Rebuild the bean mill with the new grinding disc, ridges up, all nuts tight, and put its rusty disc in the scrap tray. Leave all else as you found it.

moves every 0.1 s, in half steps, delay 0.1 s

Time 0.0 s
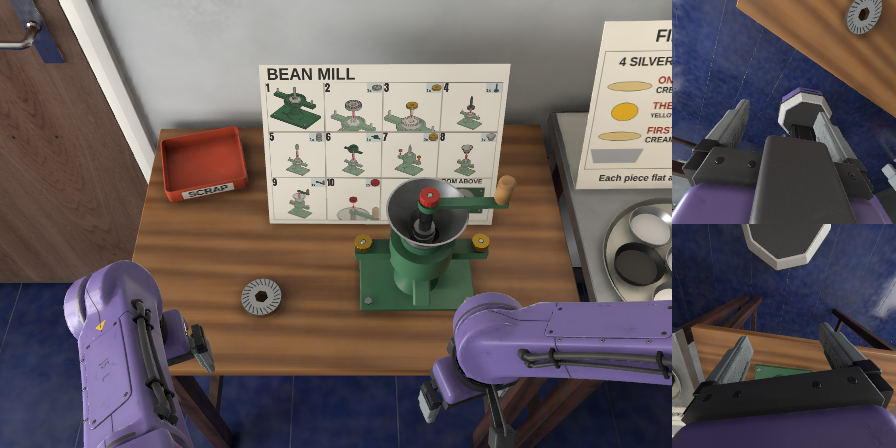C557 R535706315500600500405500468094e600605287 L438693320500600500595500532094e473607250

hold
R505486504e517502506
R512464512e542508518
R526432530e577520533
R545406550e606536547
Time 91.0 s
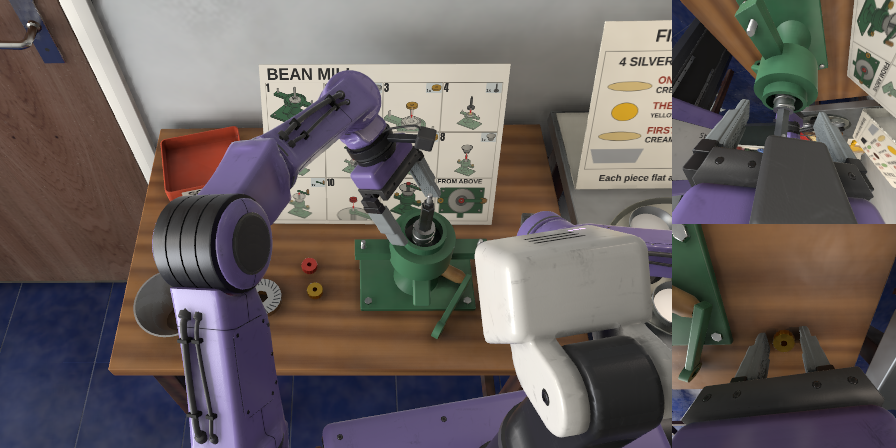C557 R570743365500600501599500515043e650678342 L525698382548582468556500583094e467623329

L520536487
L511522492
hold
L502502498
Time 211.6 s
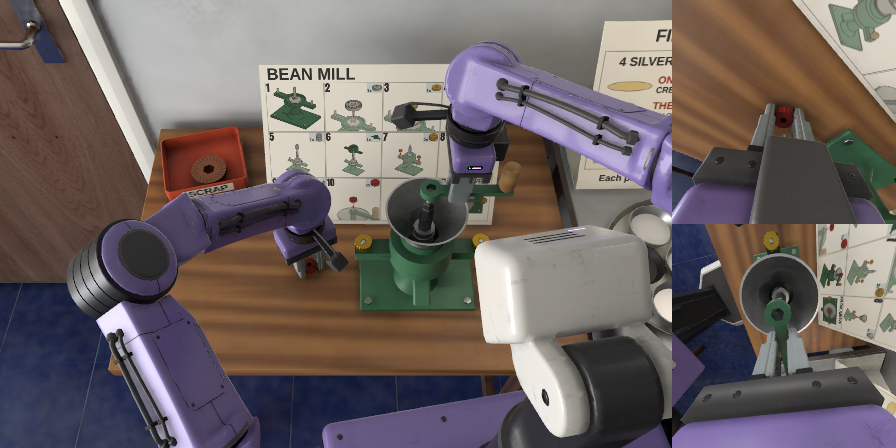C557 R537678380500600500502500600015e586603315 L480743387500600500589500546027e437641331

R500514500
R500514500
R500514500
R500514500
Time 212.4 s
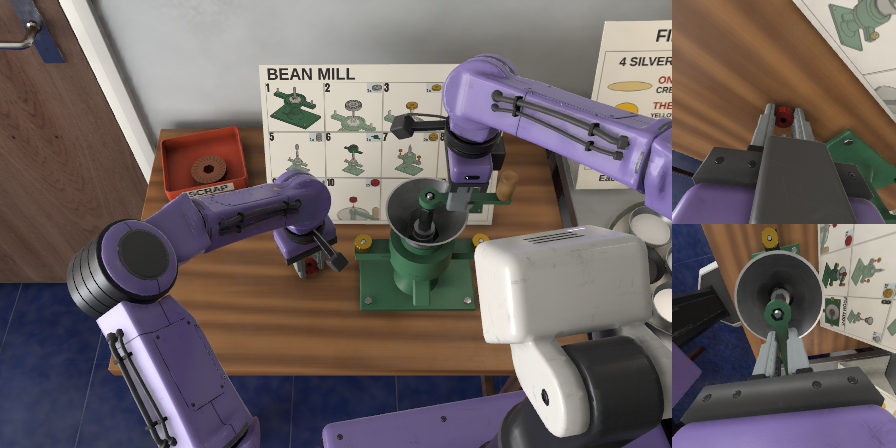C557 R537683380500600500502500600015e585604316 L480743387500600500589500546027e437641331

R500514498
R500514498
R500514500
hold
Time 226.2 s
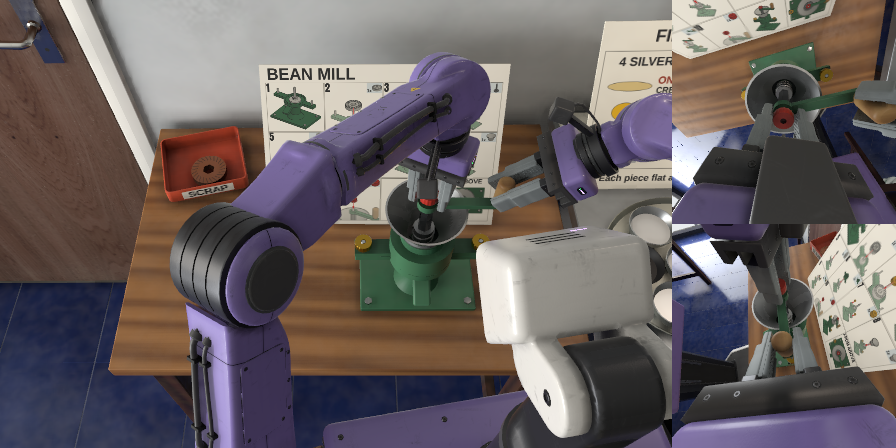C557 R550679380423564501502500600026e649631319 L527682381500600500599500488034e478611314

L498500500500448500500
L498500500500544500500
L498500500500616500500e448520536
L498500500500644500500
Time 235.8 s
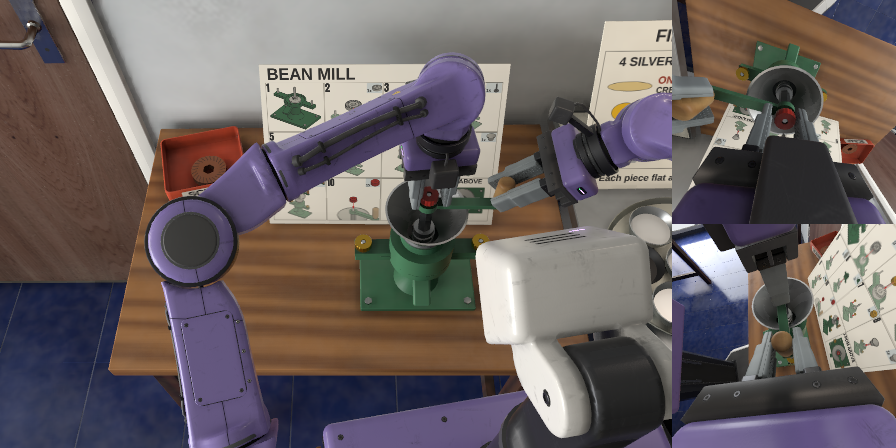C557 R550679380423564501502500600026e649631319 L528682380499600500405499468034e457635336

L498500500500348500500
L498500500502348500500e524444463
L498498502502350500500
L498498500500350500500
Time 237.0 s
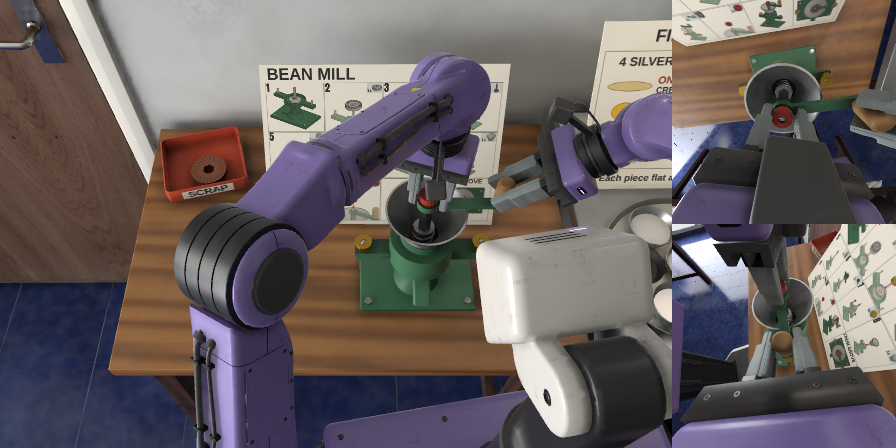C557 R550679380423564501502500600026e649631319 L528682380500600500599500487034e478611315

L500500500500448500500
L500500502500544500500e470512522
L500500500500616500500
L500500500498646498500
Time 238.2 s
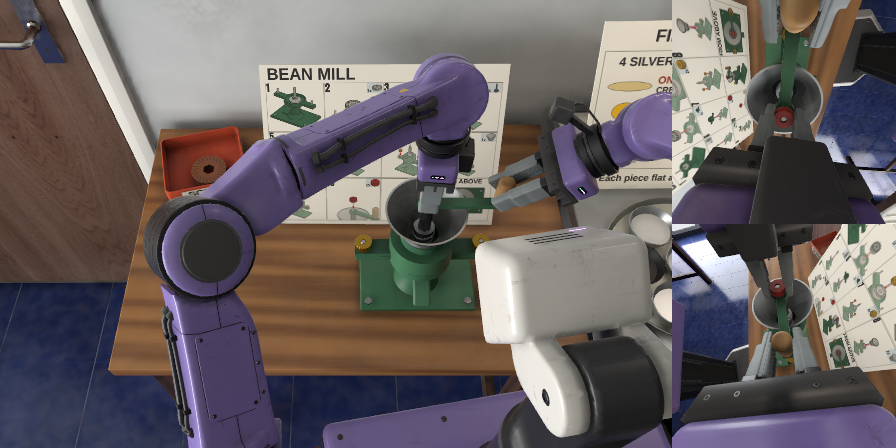C557 R551679380423564501502500600026e649631319 L527682381499600501467500405026e461625330

L500500498496654499500
L500500498496656499500
L500500498496656499500e482566538
L500500498498656500500
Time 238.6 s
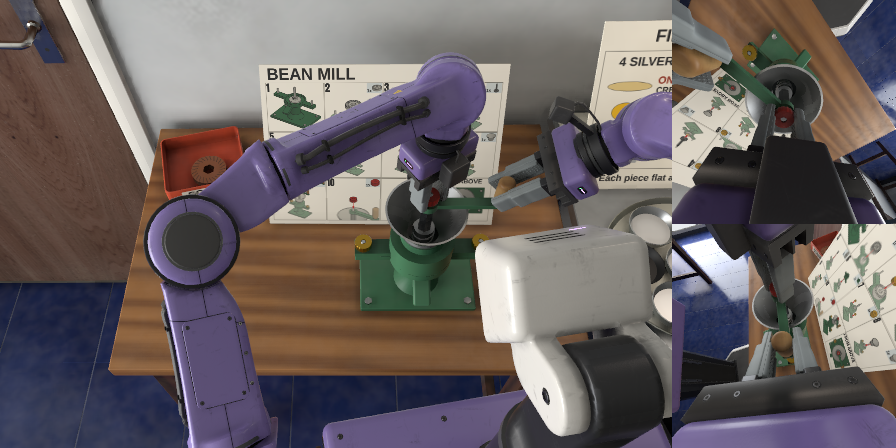C557 R551679380423564501501500600026e649631319 L527682381499600500406499466026e457635337

L500500498498656500500
L500500498498654498500e495570532
L500500498498654498500
L500500498498654498500
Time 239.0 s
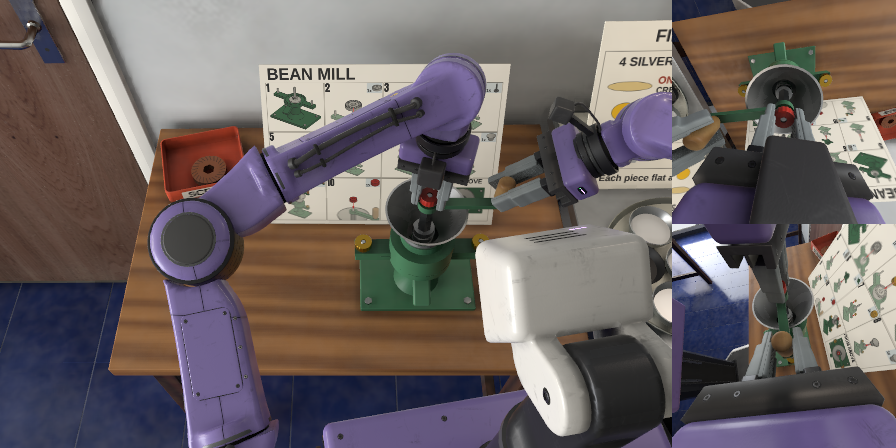C557 R550679380423564501501500600026e649631319 L527682381499600500415499553026e456646342

L500500498498656498500e510570526
L500500498498656498500
L498500500498656500500
L498500500498646500500
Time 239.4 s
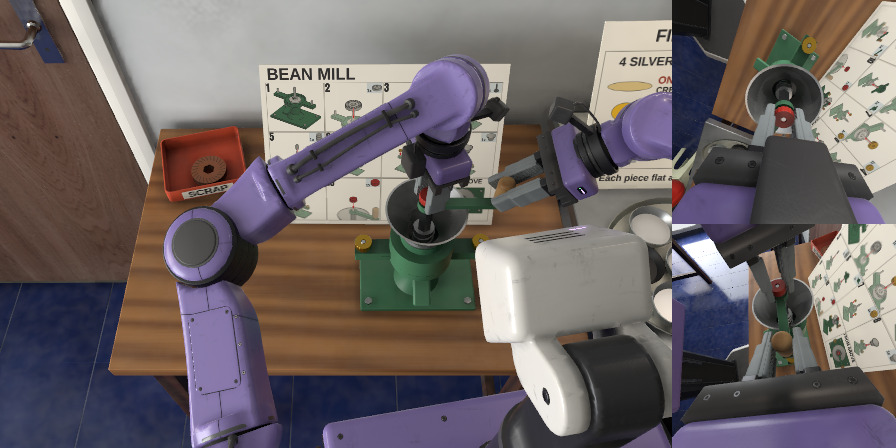C557 R550679380423564501501500600026e649631319 L528682381499600500489500599026e458657346

L498500500498604500500
L498500500498556498500
hold
hold
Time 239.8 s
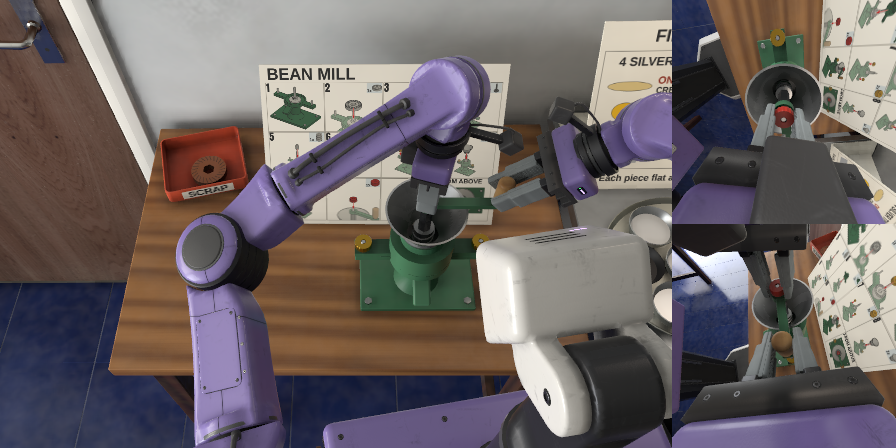C557 R550679380423564501502500600026e649631319 L527682381500600500534500594026e459662347

hold
L500500500498450500510e498488498
L500500500498400500508
L500500500500362500500
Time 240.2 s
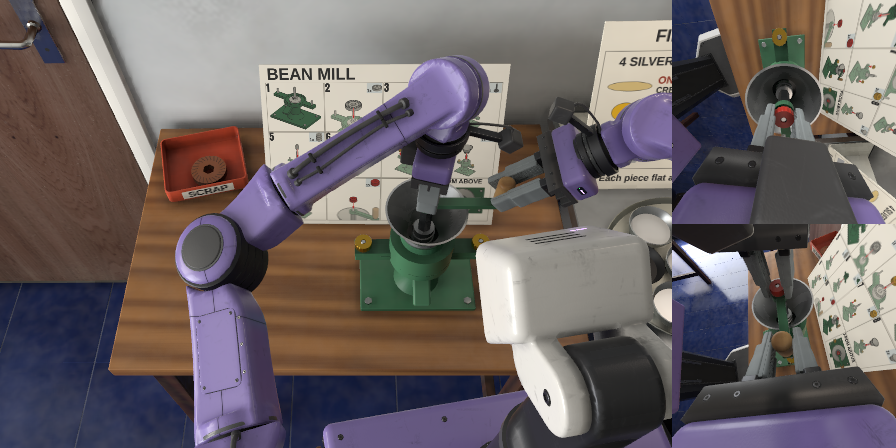C557 R550679380423564501502500600026e649631319 L528682381500600500512500599035e458660346

L498498500500352502500e485440481
L498498500500350500500
L498498500500348500500
L498500502502348500500e492438474
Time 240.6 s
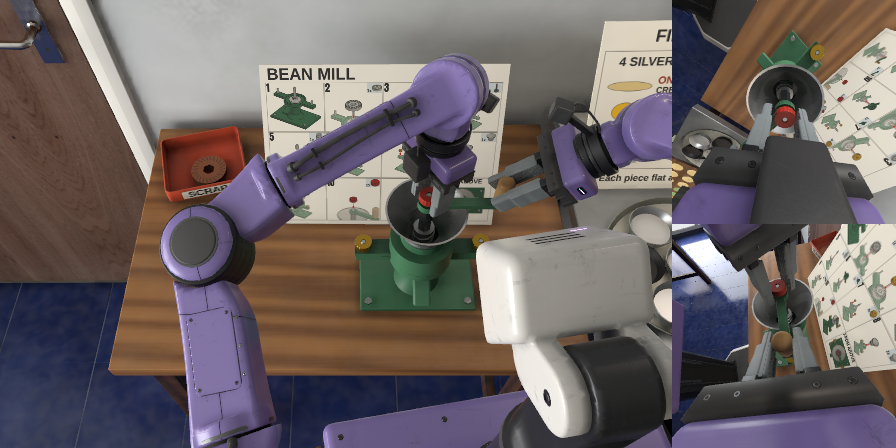C557 R550679380423564501502500600026e649631319 L528682380499600499431500572034e456649343

L498498500502348500500
L498500500502348500500e502440472
L498498500500348500500
L498500500500348500500e511442469
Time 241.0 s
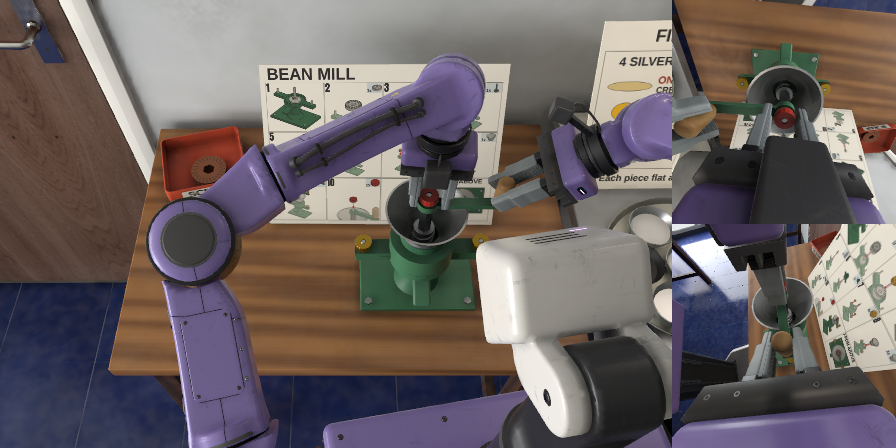C557 R550679380423564501502500600026e649631319 L528682380499600500400499490034e456638338

L500498502500348500500
L500500500502348500500
L498498502502348500500e522444461
L498498500502348500500
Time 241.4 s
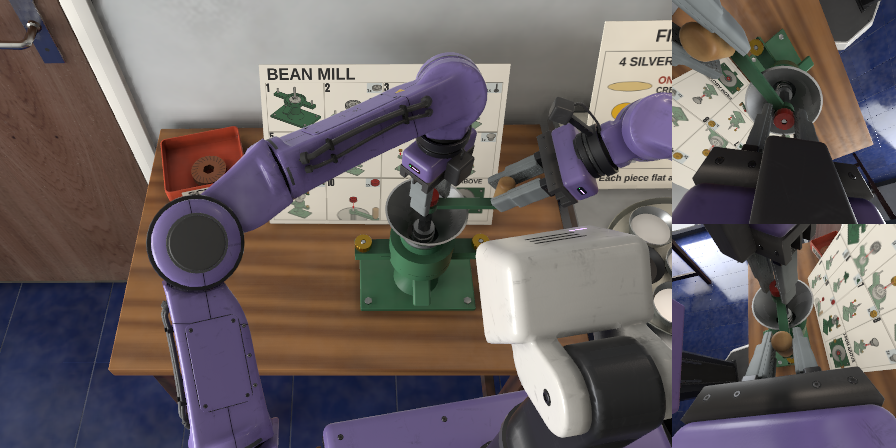C557 R550679380423564501502500600026e649631319 L528682380499600500446500416034e459628332

L498498500500348500500
L498500500500348500500e537450461
L498500500500348500500
L498500502500348500500
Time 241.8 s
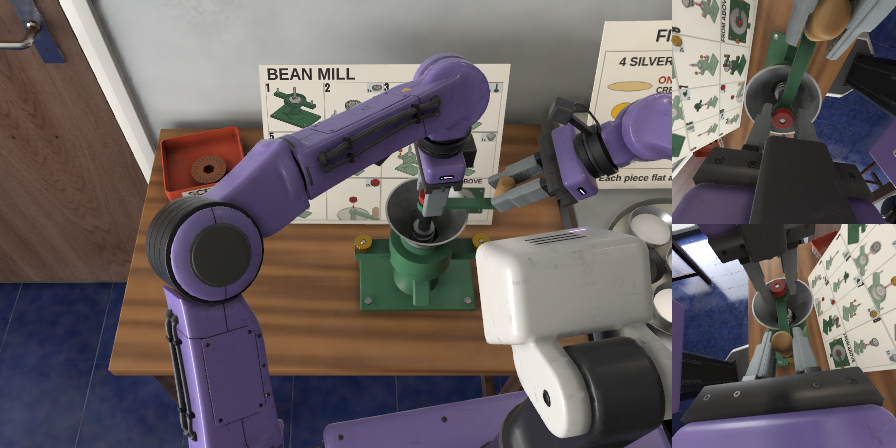C557 R550679380423564501502500600026e649631319 L528682380500600500532500405034e465619325

L500500500500350500500e549462457
L500498500500350500500
L498498500502348500500
L498498502502348500500e557474458
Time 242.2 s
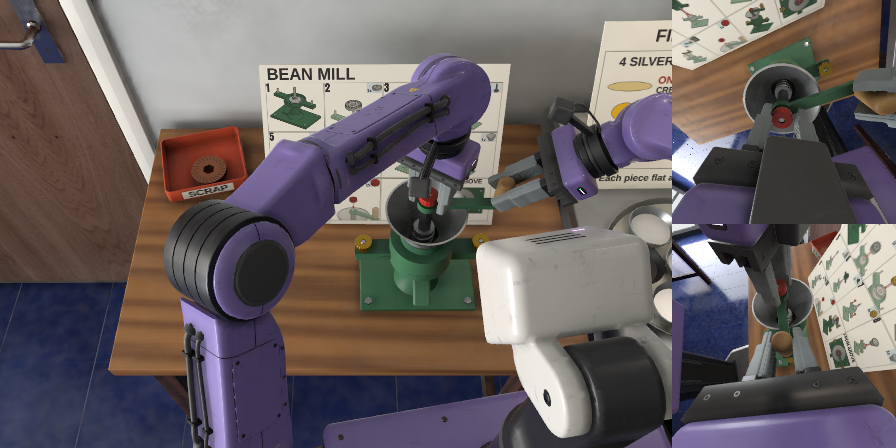C557 R550679380423564501502500600026e649631319 L528682380500600499594500465034e474613317

L498500502500364500466
L498500502500448500500
L500500500500544500500
L500500500500616500500
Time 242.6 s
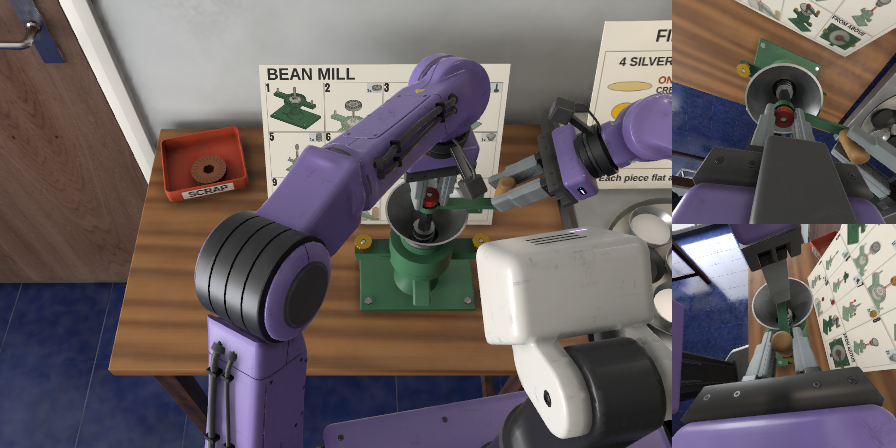C557 R551679380423564501502500600026e649631319 L527682380499600500600501507027e479611314

L500500500498644500500e441526543
L500500500498652500500
L500500500498654500500
L500500500498654498500
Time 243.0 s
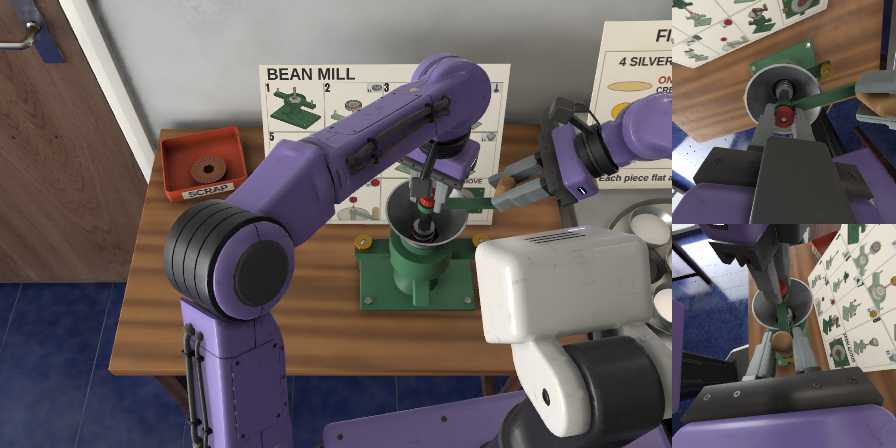C557 R551679380423564501502500600026e649631319 L527682381499600500571501429027e470616321

L500500500498654498500e450548547
L500500498498654500500
L500500498498652500500
L500500498498652500500e465556545
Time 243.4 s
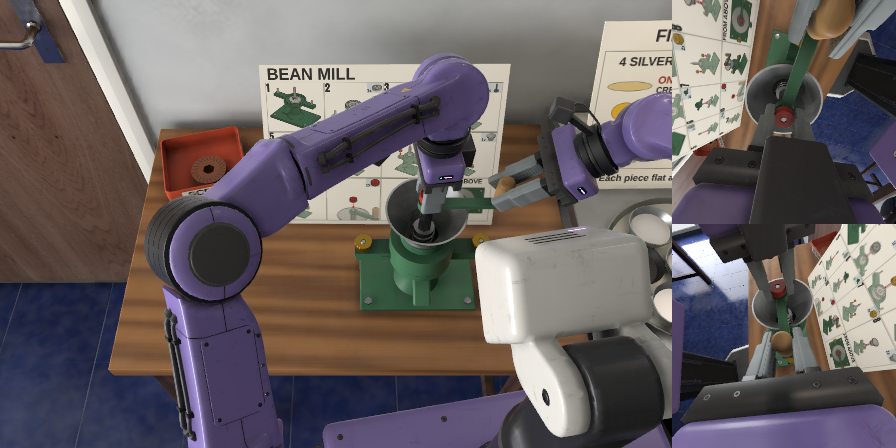C557 R551679380423564501502500600026e649631319 L527682381499600501488500401027e462623328

L500500498496652499500
L500500498496654499500
L500500498496654499500e480564539
L500500498496654499500
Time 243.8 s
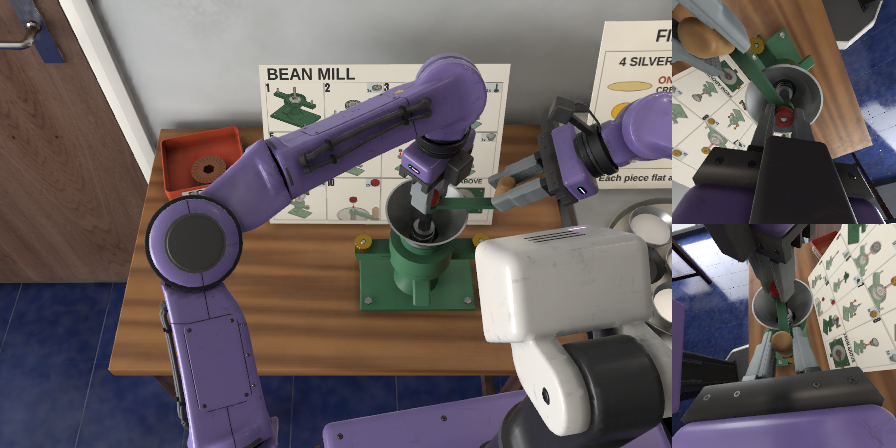C557 R551679380423564501502500600026e649631319 L527682381499600500415500447027e457633335

L500500498498654500500
L500500498498654500500e493566533
L500500498498652500500
L498500500498652500500e501570531
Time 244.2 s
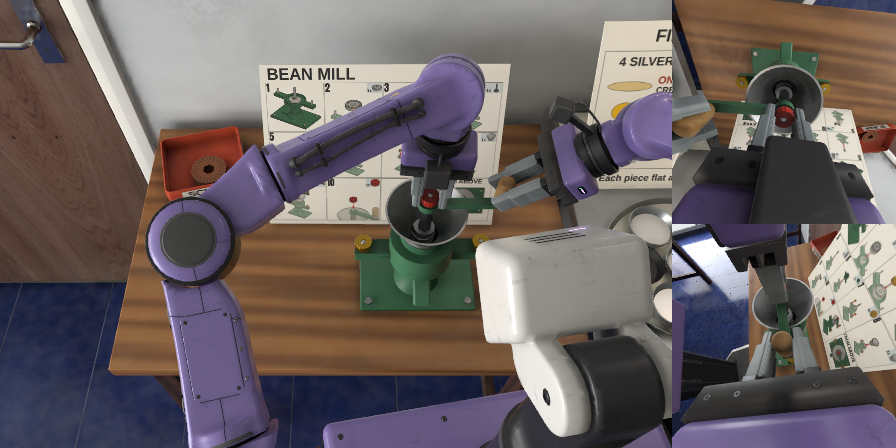C557 R551679380423564501502500600026e649631319 L528682381499600500406499534027e456643341

L498500500498652500500
L498500500498654500500
L498500498498654500500e513566522
L498500500498654500500
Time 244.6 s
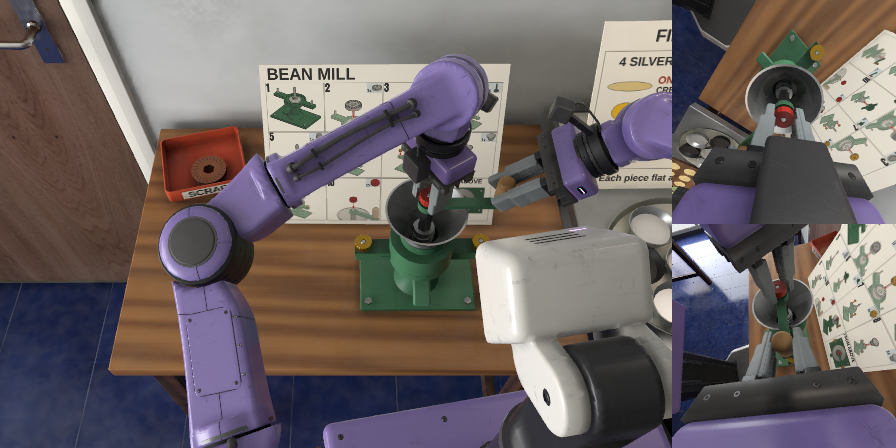C557 R550679380423564501502500600026e649631319 L528682381499600500478500598027e457654345

L498500500498646500500
L500500500498604500500
L500502500498556500500
hold
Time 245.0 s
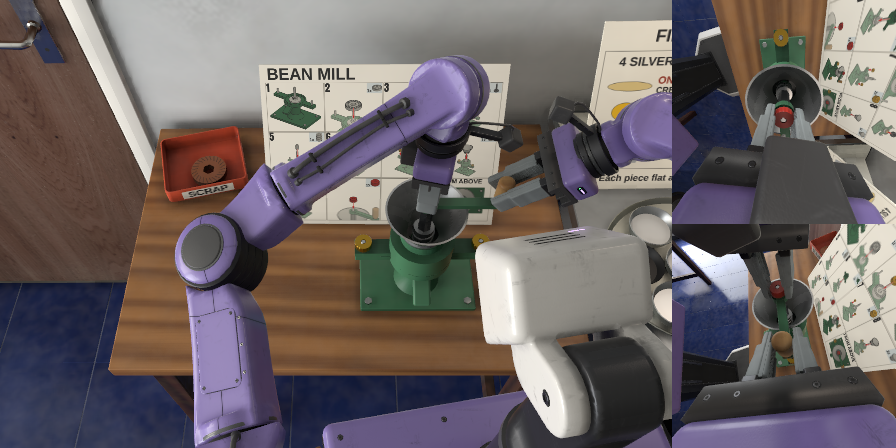C557 R550679380423564501502500600026e649631319 L527682381499600500532500595026e459661347

hold
hold
L500502498498452500510
L500502498500402500508e489468492
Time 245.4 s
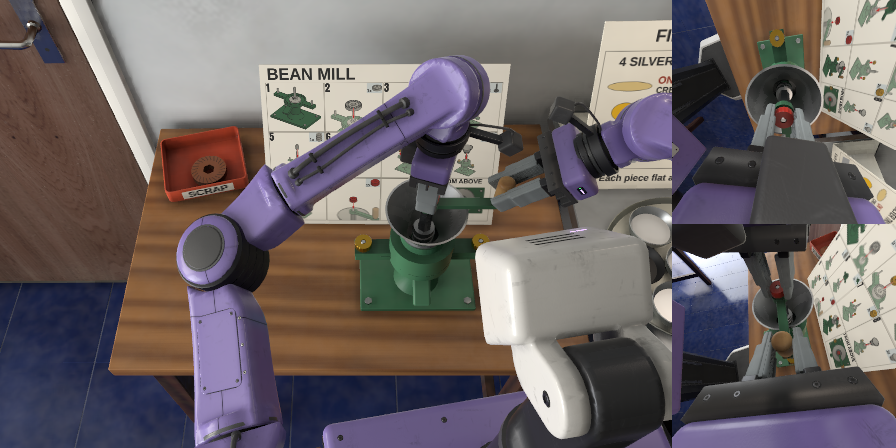C557 R550679380423564501502500600026e649631319 L527682380499600500529500596036e459661347

L500500500500362500500
L498498500500352500500
L498498502500348500500e489438480
L498498502500364500464
